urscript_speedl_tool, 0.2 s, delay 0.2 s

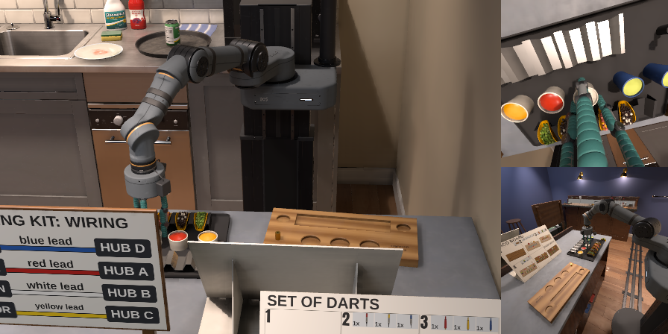R -287 1005 1490, 0 100 -1, -91 0 -42, 50. Base. Camera 1917, -1 48 88, 100 3 0

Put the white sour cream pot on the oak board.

speedl(in_tool([0.000, 0.000, -0.090, 0.00, 0.00, 0.00]), a=5)
rq_move(167)
set_base([0.000, 0.000, 0.00])
